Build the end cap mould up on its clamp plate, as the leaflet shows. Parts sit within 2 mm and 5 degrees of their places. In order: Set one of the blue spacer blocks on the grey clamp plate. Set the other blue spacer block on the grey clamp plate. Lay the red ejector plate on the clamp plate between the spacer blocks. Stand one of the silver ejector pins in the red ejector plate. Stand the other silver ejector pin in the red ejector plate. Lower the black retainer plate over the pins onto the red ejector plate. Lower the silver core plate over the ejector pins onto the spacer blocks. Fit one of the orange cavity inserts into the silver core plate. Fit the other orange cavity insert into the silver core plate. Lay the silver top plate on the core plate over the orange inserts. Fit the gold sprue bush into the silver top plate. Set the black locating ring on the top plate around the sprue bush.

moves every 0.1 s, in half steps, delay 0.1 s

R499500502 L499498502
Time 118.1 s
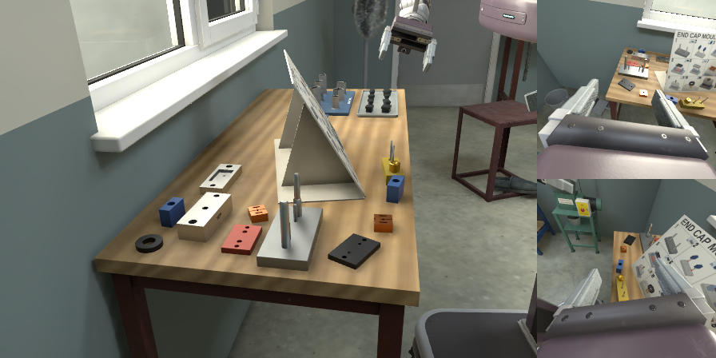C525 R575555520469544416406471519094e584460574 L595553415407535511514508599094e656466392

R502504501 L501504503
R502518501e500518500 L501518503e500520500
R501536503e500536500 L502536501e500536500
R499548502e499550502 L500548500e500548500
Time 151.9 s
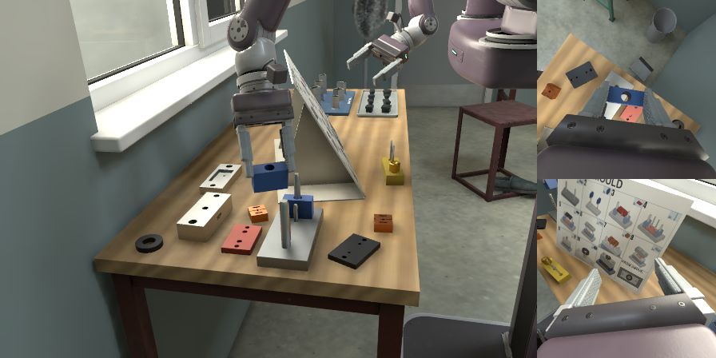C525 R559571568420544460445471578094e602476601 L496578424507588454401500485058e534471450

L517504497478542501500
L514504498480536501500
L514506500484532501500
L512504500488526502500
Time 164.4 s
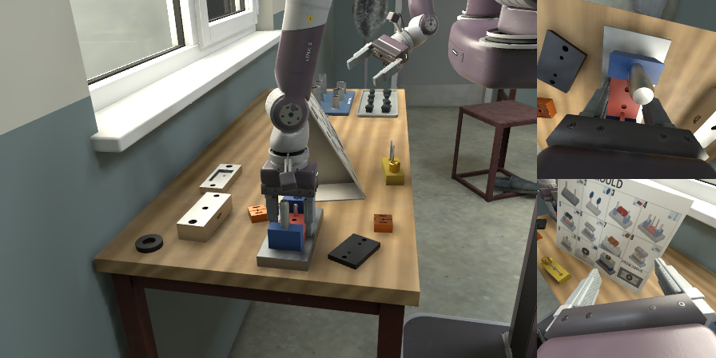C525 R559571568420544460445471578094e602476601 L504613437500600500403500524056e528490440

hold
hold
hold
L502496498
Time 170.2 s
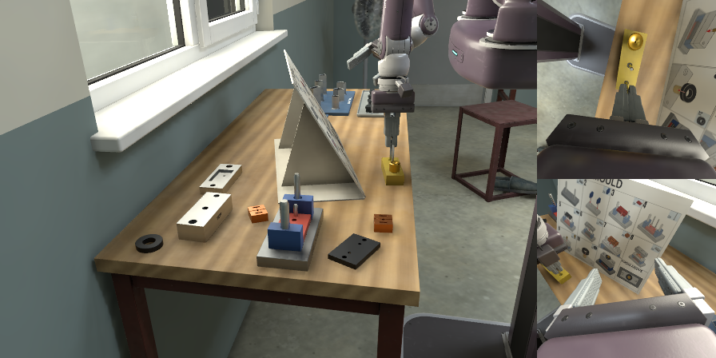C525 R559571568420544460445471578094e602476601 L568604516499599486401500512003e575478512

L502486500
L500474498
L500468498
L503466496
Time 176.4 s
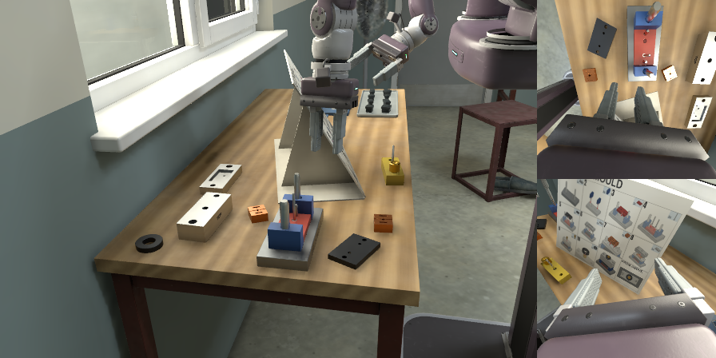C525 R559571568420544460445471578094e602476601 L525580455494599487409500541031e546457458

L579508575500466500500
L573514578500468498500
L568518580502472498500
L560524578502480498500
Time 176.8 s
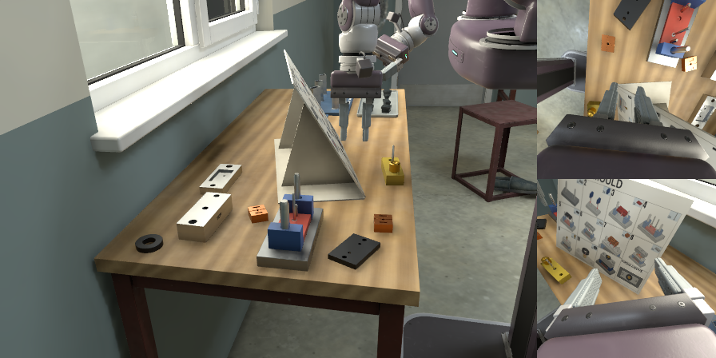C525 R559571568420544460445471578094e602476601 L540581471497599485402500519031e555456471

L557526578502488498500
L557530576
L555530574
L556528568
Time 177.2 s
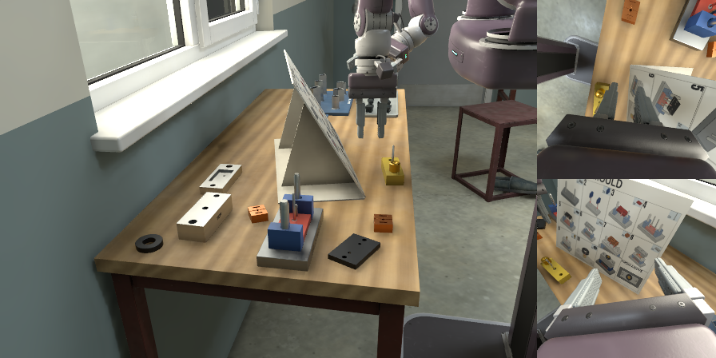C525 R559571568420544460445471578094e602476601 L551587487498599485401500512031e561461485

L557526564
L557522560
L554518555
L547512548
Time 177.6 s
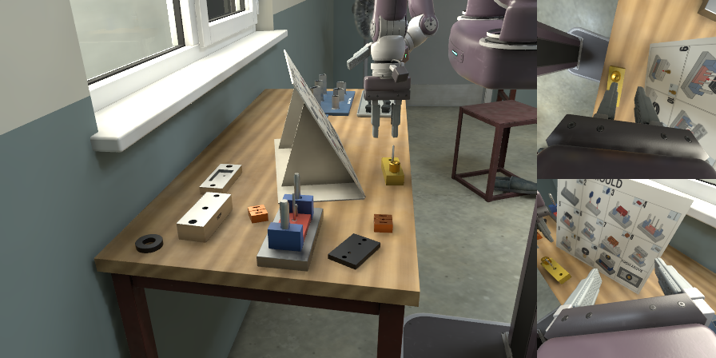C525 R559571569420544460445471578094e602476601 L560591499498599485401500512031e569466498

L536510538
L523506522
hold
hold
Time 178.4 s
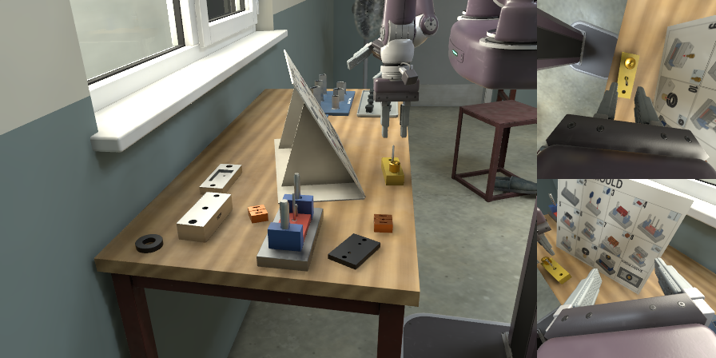C525 R559571568420544460445471578094e602476601 L568596507498599486401500512031e574469505

L500532498
L500528498
L500524498
hold
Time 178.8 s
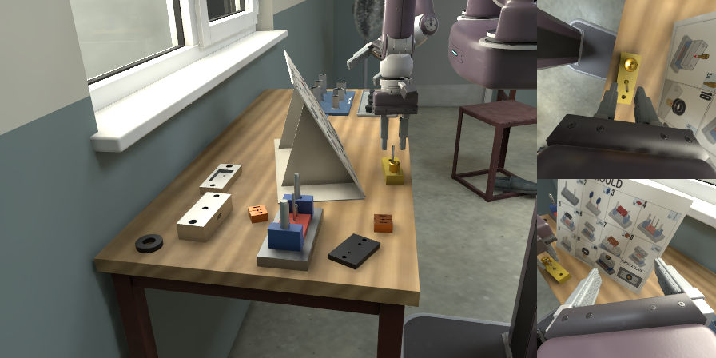C525 R559571569420544460445471578094e602476601 L568603507499599486401500512031e573476506

L502504498
hold
hold
L500498498
L500498498500500500469
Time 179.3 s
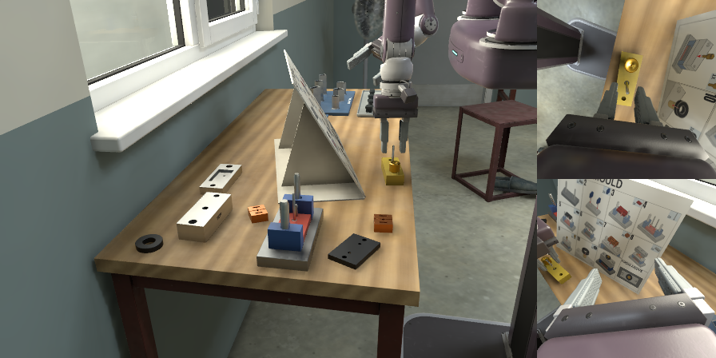C525 R559571569420544460445471578094e602476601 L568604507498599487401500512031e573478506

hold
hold
hold
L500492498
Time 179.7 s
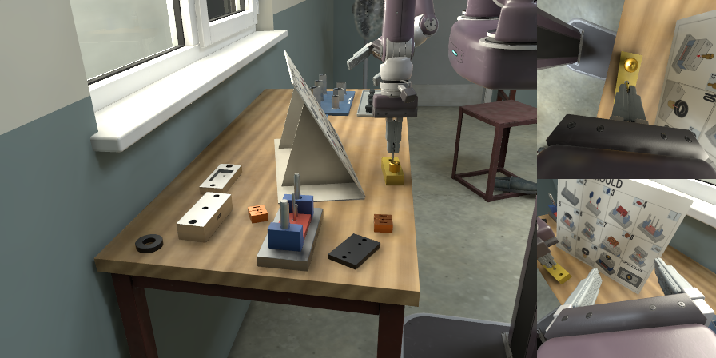C525 R559571569420544460445471578094e602476601 L568604507498599486401500512003e573478506

L500480498
L502470498
L503466496
L501466496
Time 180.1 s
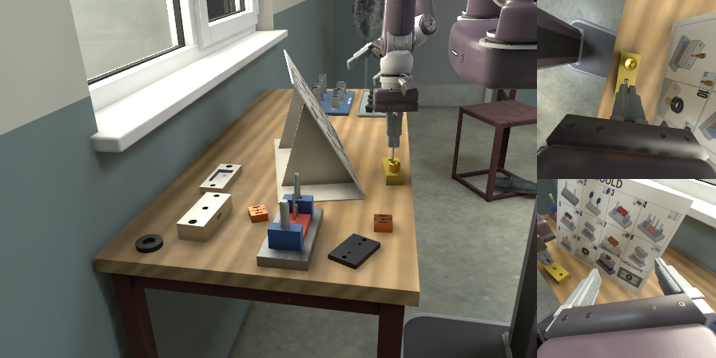C525 R559571569420544460445471578094e602476601 L568600507498599487401500512003e573474506

L501466496
L500472498
hold
hold
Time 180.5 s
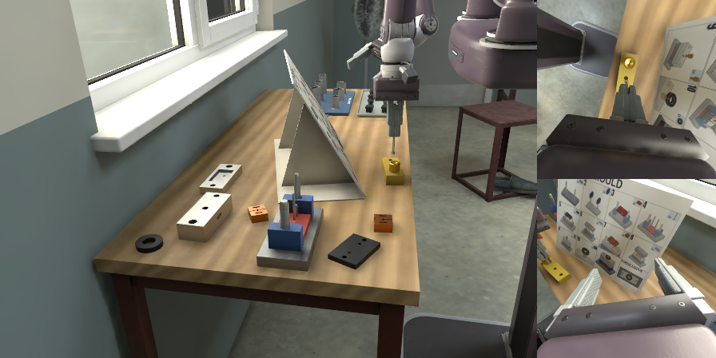C525 R559571568420544460445471578094e602476601 L568593507498599487401500512003e574468504

hold
L483486481
L464472460
L447466441
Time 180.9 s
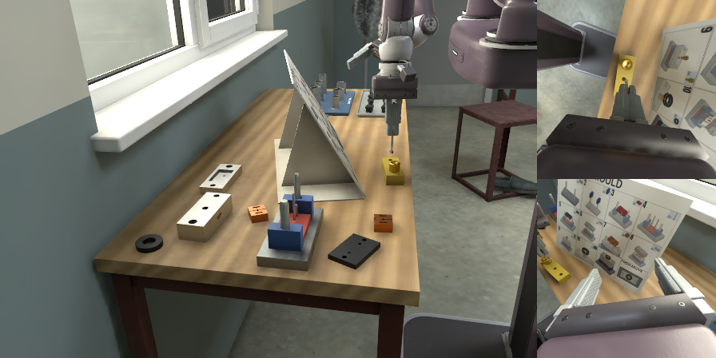C525 R559571569420544460445471578094e602476601 L565592505499599487401500512003e573467503

L437466427500502500500
L430470418500504500500
L431474412500504502500
L432478408500506502500
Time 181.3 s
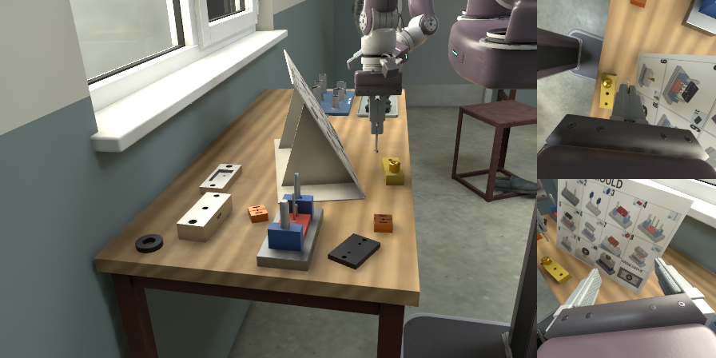C525 R559571568420544460445471578094e602476601 L554586492500599488401501513003e564461490

L434482405
L434484403498506502500
L436484403498506502500
L434484405498506502500
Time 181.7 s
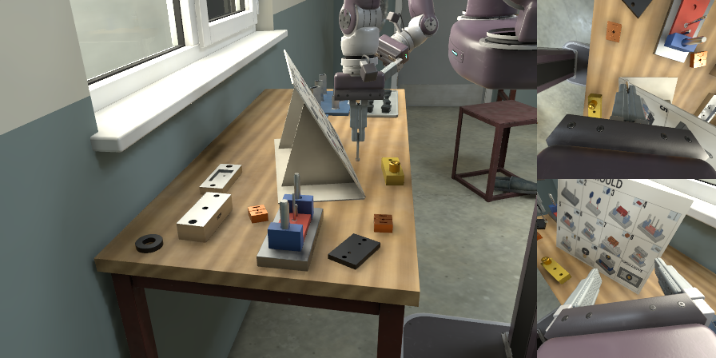C525 R559571568420544460445471578094e602476601 L539583471499599489401501517003e554457474

L432486404498506502500
L428490406496506501500
L423496411496506501500
L418506418
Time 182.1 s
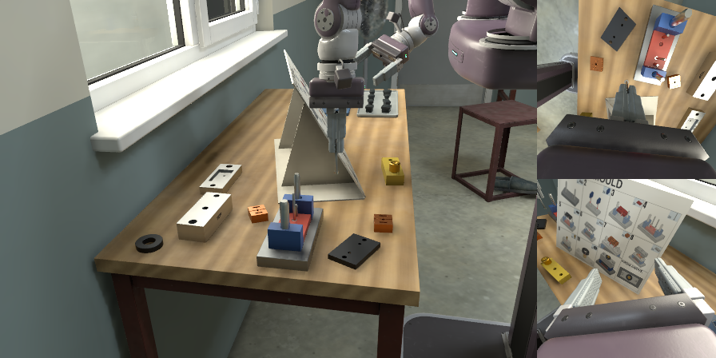C525 R559571568420544460445471578094e602476601 L527581454498599489402501521003e547456459

L415516426498504502500
L420526441498504502500
L430534455
L454540472
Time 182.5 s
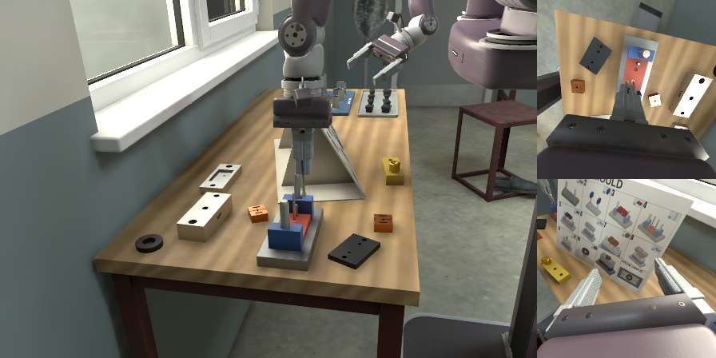C525 R559571568420544460445471578094e602476601 L509585438498599488403501524003e539463448

L476546486
L490548496
L498544500
L502528500
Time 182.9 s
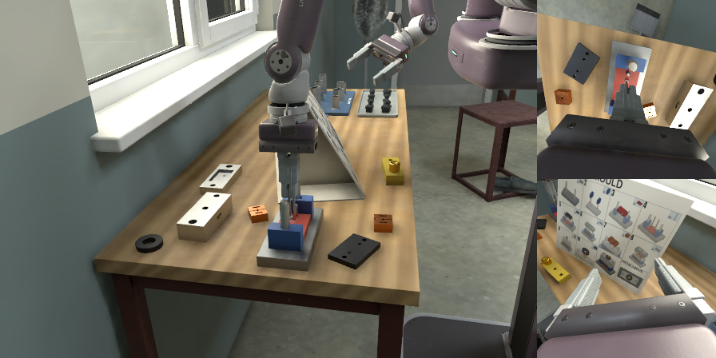C525 R559571568420544460445471578094e602476601 L504595435498599487403501524003e534473445

hold
hold
hold
hold
hold
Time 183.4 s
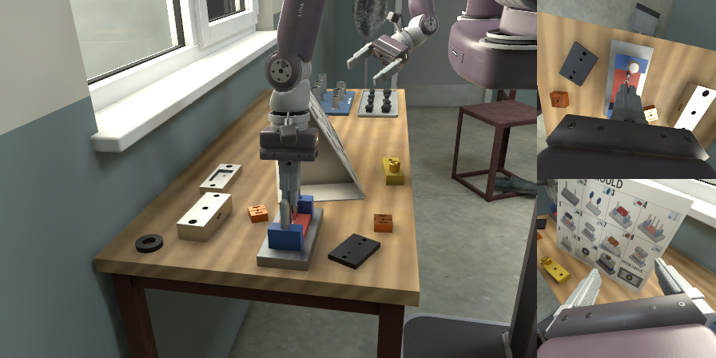C525 R559571568420544460445471578094e602476601 L504597436497599487403501524003e532476445

L502498500
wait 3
L502502500
L502506500498500500500
L502510498
L502512498
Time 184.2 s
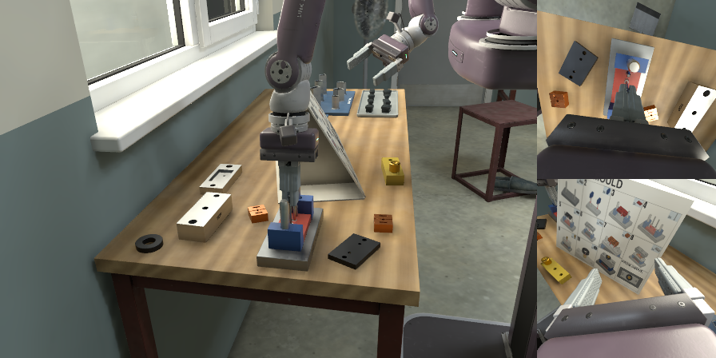C525 R559571568420544460445471578094e602476601 L504598436498599487403501524003e532477446

L500512498
L500510500
hold
hold
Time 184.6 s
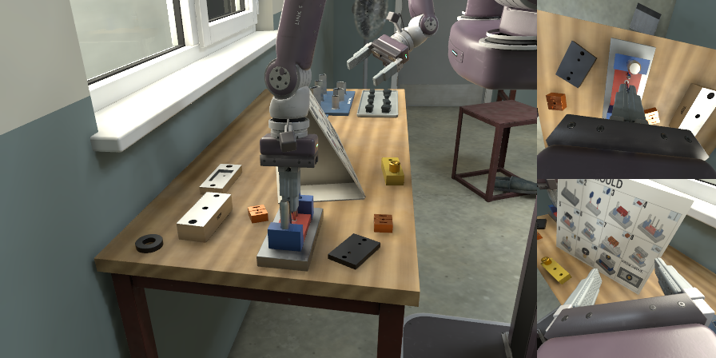C525 R559571568420544460445471578094e602476601 L504601436498599486403501524003e531479446

hold
L502502498500500500516
hold
hold
hold
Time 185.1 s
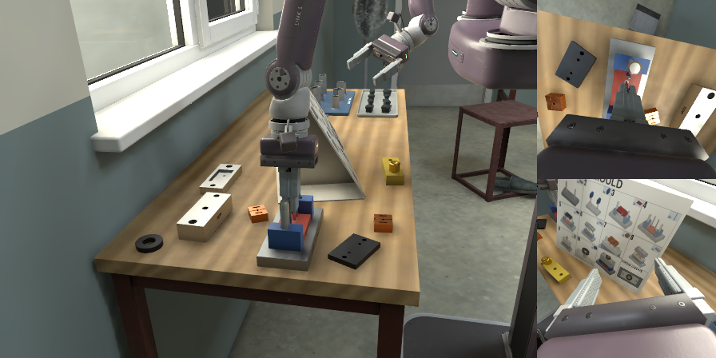C525 R559571568420544460445471578094e602476601 L504601436498599486403501524003e531479446

hold
hold
hold
hold
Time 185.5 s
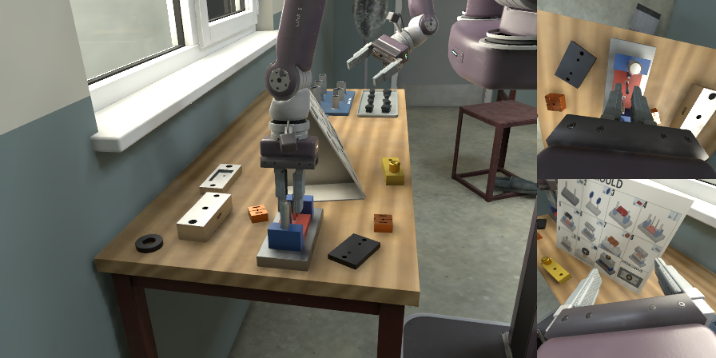C525 R559571568420544460445471578094e602476601 L504601436498599486403501524019e531479446

L502486500
L502468500
L502450500
L502442498
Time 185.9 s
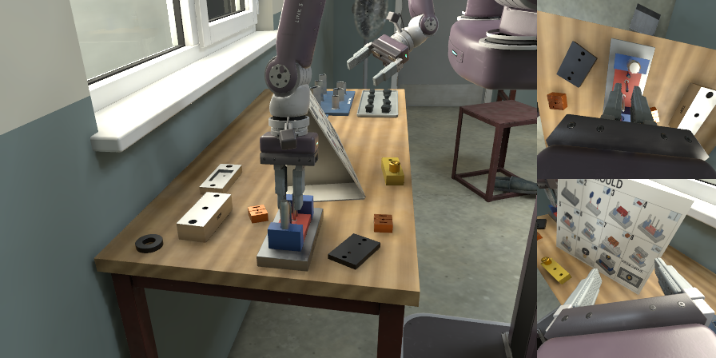C525 R559571568420544460445471578094e602476601 L504599436498599486403501524019e532477446

L513446494502500500500
L533458483502502500500
L553482474502510498540
L570512469507524497540
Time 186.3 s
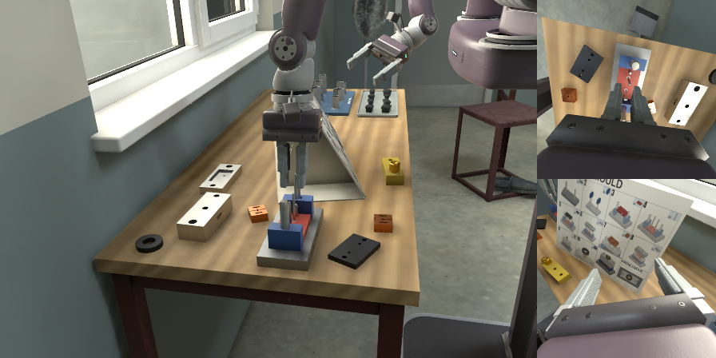C525 R559571568420544460445471578094e602476601 L507588434497599487403500525019e537467445

L573536471509532495540
L567546476511536496529
L551548484511534496500
L541548486509530495500
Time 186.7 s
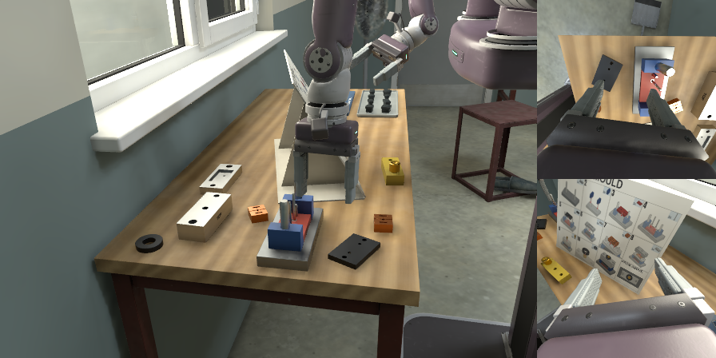C525 R559570568420544460445471578094e602476601 L521594429497600493410500544082e539468436

L534550487507526495500
L530548487505524497500
L526548488503518496500
L522542489502510498500
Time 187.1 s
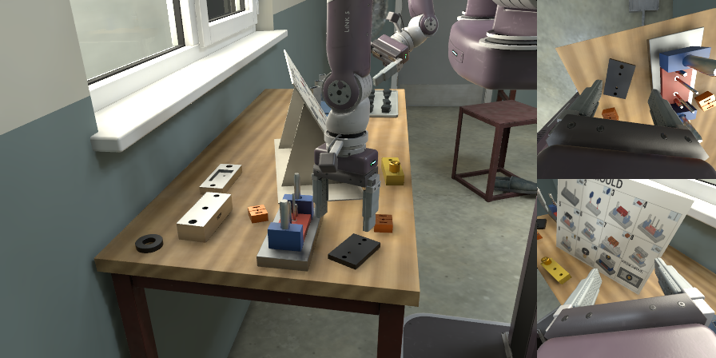C525 R558571568420544460445471578094e602476601 L528604426500600499421500561082e537478429

L518530491
L509514495
L502502498
hold
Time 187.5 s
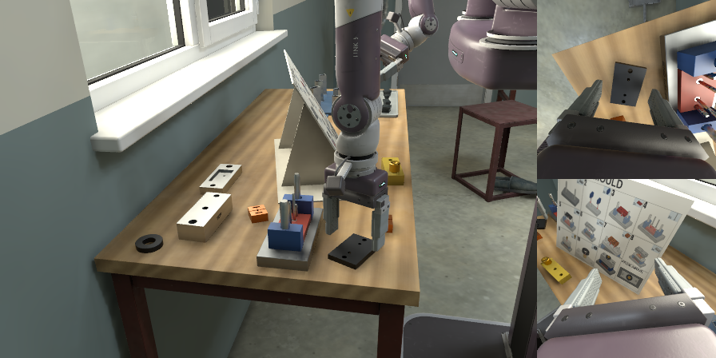C525 R559570568420544460445471578094e602476601 L531611425501600501424500565082e539484427

hold
hold
L502514498500502500500
L500530498
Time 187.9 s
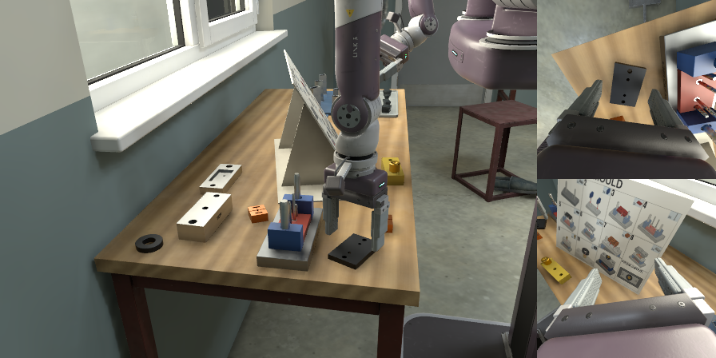C525 R559571568420544460445471578094e602476601 L531611425501600500423500564082e539484427

L500534498
L500526498
L502514500
L502504500
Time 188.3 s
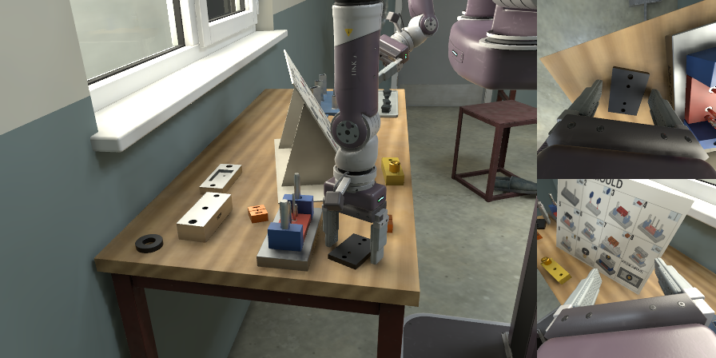C525 R558571568420544460445471578094e602476601 L531617425501600501424500565082e538490427

hold
hold
L500498500500500500460
L500500500500500500460
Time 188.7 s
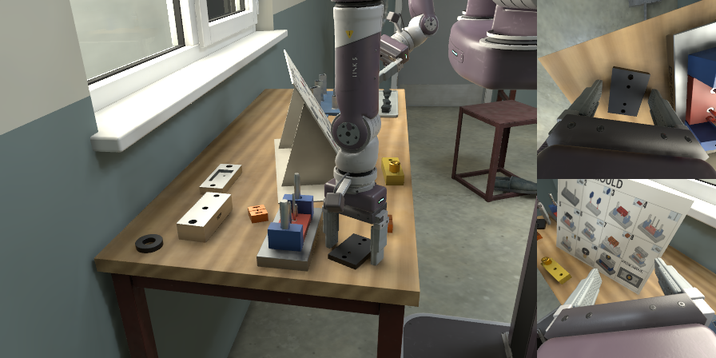C525 R559571568420544460445471578094e602476601 L531618425501600500424500565082e539491427

L502500498500500500460
L502500498500500500490
L502498498500500500490
L502486498500500500490
L502472498
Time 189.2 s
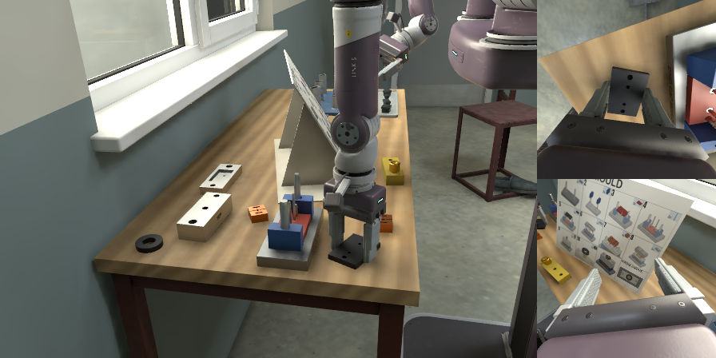C525 R559571568420544460445471578094e602476601 L531618425501600500424500565056e538491427

L502460500
L502458500
L504472501
L504488501
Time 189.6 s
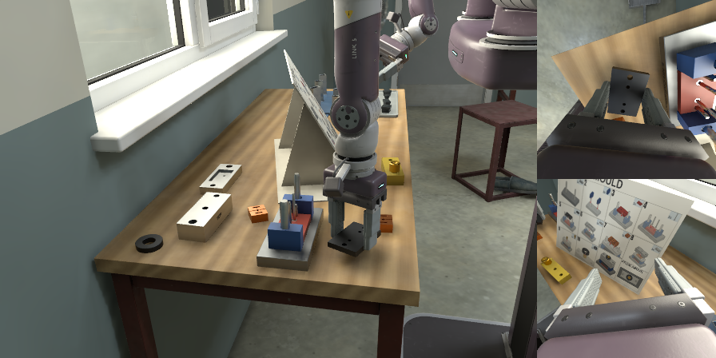C525 R559570568420544460445471578094e602476601 L531611424501600500424500565056e538485427

hold
hold
hold
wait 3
L502498500
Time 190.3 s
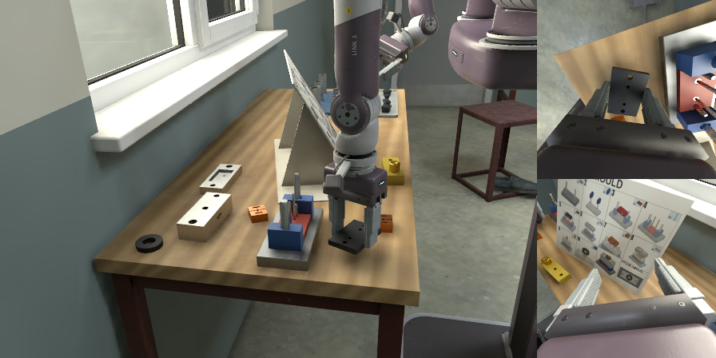C525 R559571568420544460445471578094e602476601 L531610424501600500424500565056e538484427

hold
hold
hold
L491476507500494502500
L476452512500486502500
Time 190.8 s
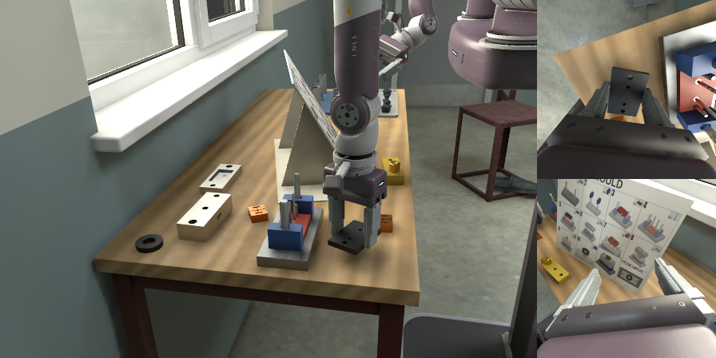C525 R559571568420544460445471578094e602476601 L531611424501600500424500565056e538484427

L467436517500478500500
L466432521500472500500e497442530
L455422527500464500500
L443406540502456500500
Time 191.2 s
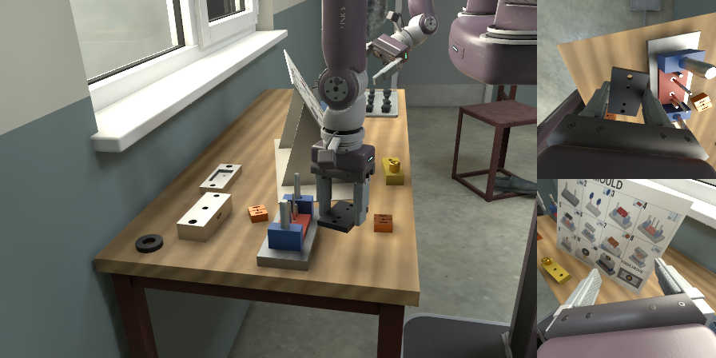C525 R558570568420544460445471578094e602476602 L525601427500600499416501555056e535474430

L427406549504456503500
L426444543502464500500
L430484531502478500500
L445518518
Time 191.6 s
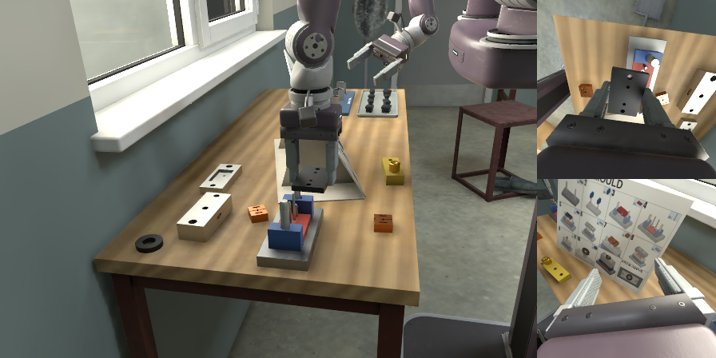C525 R559570568420544460445471578094e602476601 L512586435501600500404501529056e539464440

L470538507502498502500
L490538500
L500524498
hold
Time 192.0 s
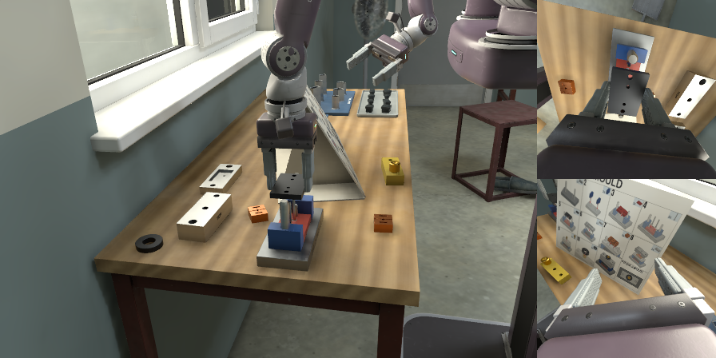C525 R558571568420544460445471578094e602476601 L504592438501600501403501525056e534471442

hold
hold
L500500498
L502504498500498500500
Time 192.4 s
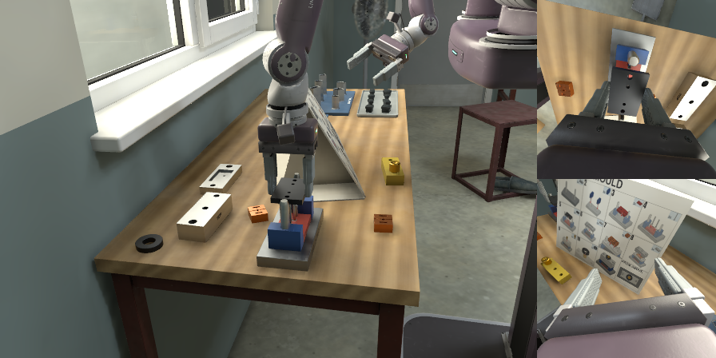C525 R559571568420544460445471578094e602476601 L504593438501600501403500525056e533473441

L502508498
L502508500
L502510500
L502508500
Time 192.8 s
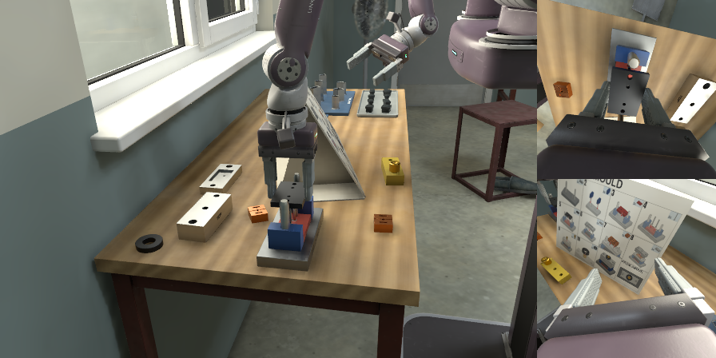C525 R559571568420544460445471578094e602476601 L504595438501600501403500524056e533474441

hold
L502498498
hold
hold
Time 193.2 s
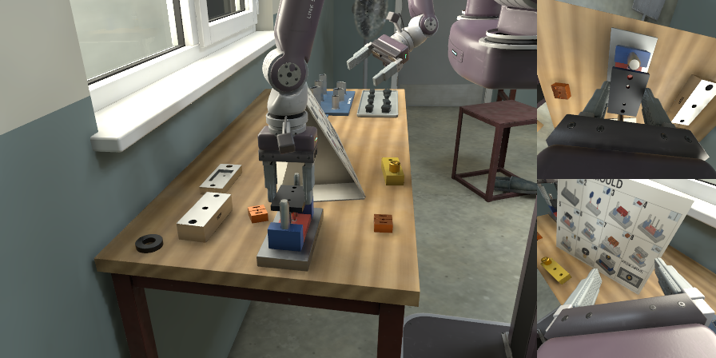C525 R559571568420544460445471578094e602476601 L504597438501600501403500524056e532476441

L502508500
L502518500
L502522500
L502518500
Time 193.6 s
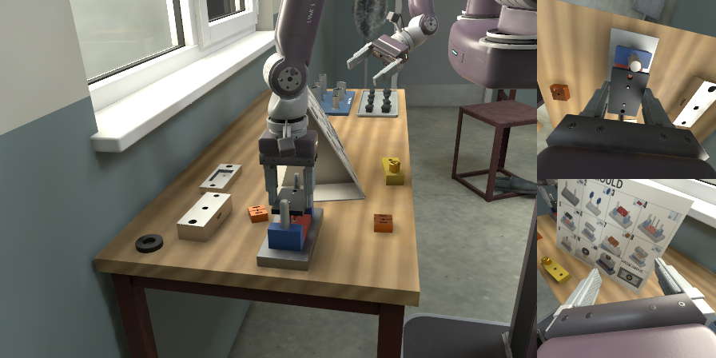C525 R559571568420544460445471578094e602476601 L504599438501600501403501524056e531478441

L504516501
L502512500
L502510500
L502514500
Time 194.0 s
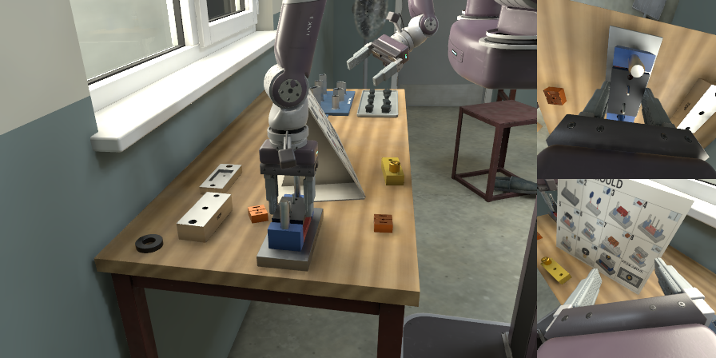C525 R559571568420544460445471578094e602476601 L505603438501600501403501524056e530481441

L502520500
L502522500
L502518500
L502512500
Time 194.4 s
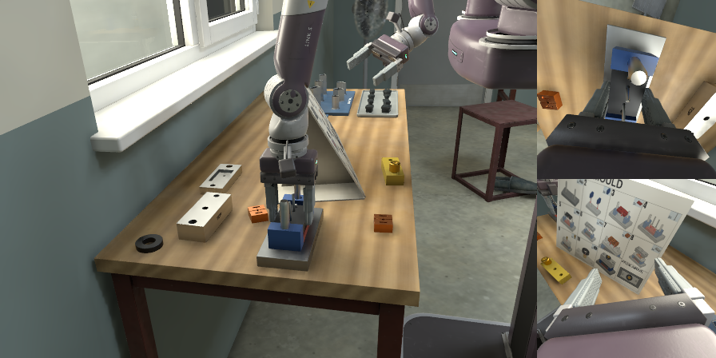C525 R559571568420544460445471578094e602476601 L504608438501600501403501524056e529485441

hold
hold
hold
L502502500500502500514
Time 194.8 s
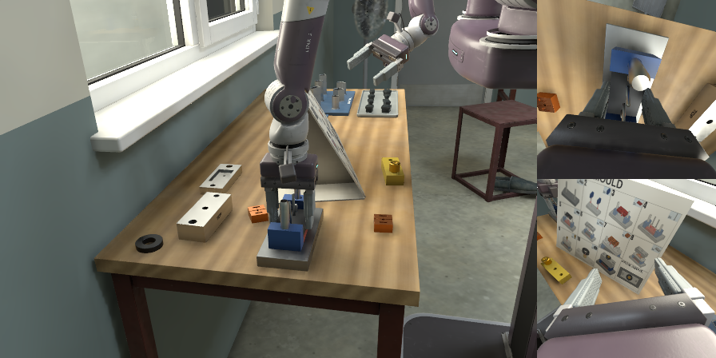C525 R559571568420544460445471578094e602476601 L504610438501600501403501524056e528487441

hold
L502500500500500500500
hold
L502496498
L502482498
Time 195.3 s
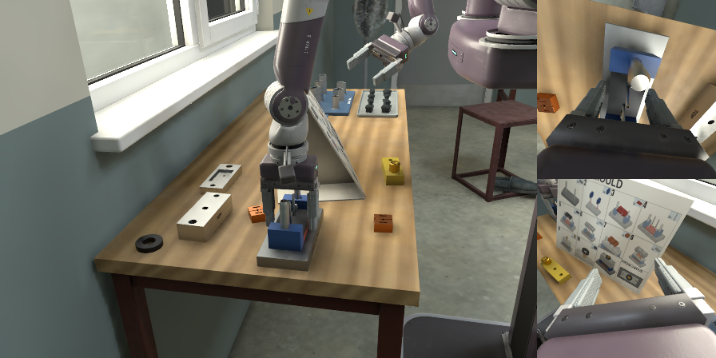C525 R559571568420544460445471578094e602476601 L504610438501600500403501524070e528487441

L502464500
L502450500
L504446501
L502444500
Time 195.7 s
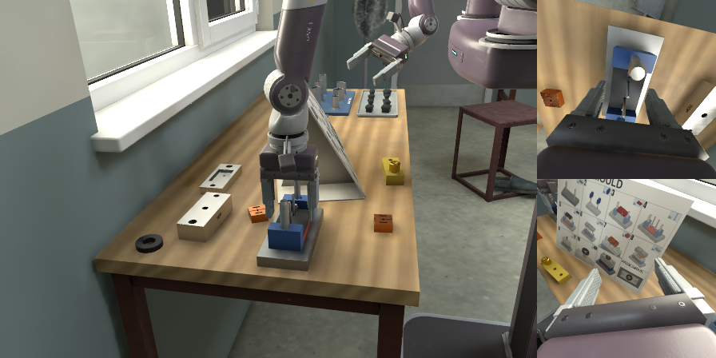C525 R559571568420544460445471578094e602476601 L504605438501600500403501524070e530482441

L502444500
L502444498
L500444500500500500514
L497442504
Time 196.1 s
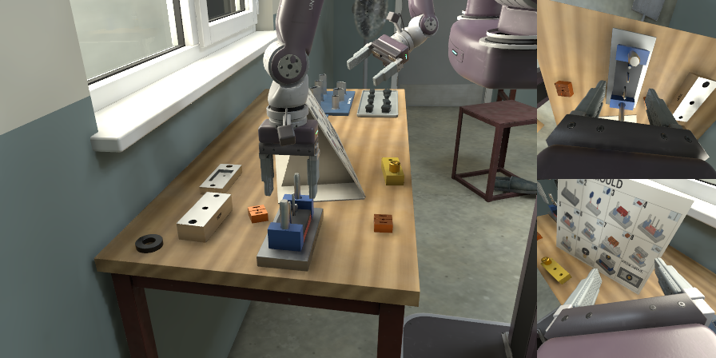C525 R559571568420544460445471578094e602476601 L505594438500600500403500524070e534472442

L496440510
L495448517500502500500
L495462521
L497480516
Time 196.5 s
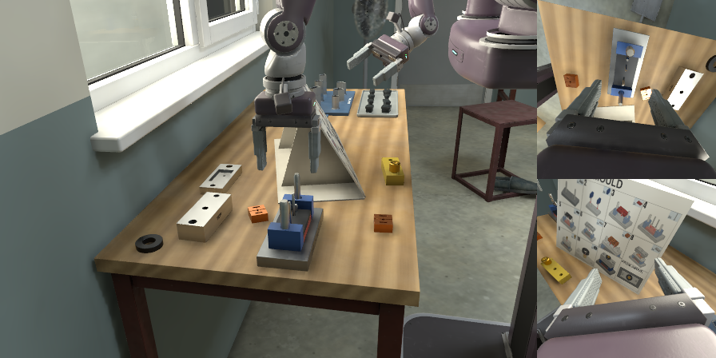C525 R559571568420544460445471578094e602476601 L504582439500600500403500524084e538463444

hold
L500498498
hold
hold
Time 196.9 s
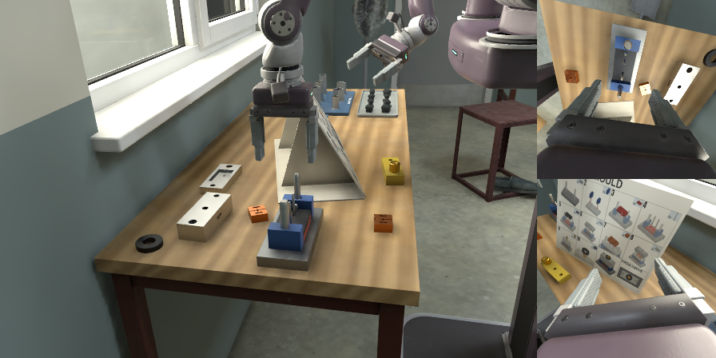C525 R559571568420544460445471578094e602476601 L503579442500600500403500525084e539462445

B505495500
B515486500
B526476500
B534468500
